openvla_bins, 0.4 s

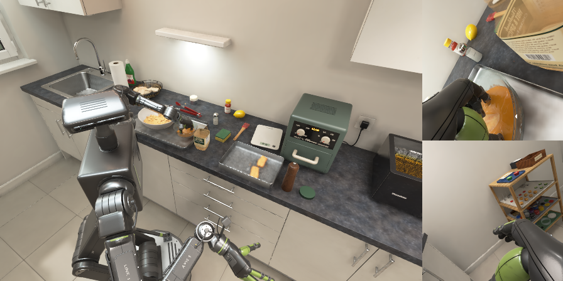R 176 410 765, 88 23 41, 19 62 -76, 96, tips 15 -12 123, 21 106 124, 4 106 126, -13 107 121, -27 101 104. L -159 -54 1463, -11 65 75, -83 36 -44, 30, tips 15 -15 124, 15 -78 126, 7 -43 74, -10 -40 66, -22 -39 59. Base. Camera 911, 1 -77 -63

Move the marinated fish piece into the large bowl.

128 128 128 128 128 128 255 128 128 128 128 128 128 128 128 128 128 128 128 128 128 128 128 129 128 128 128 128 81 128 128 128 128 128 128 128 128 128 128 128 128 128 128 128 128 128 128
